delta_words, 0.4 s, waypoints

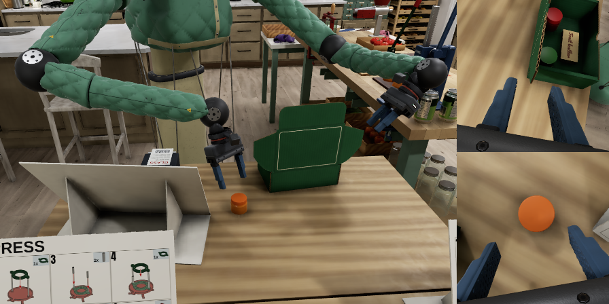R 3 577 855, 24 93 -26, -73 0 -69, 76. L 446 454 964, -67 73 -11, -17 0 99, 36. Base. Camera 1449, -1 49 87, 100 2 0

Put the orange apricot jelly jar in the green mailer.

R right 4 down 6 near 16 tipnear 1 cw 3 tipright 1 L right 0 tipaway 0 B500500500
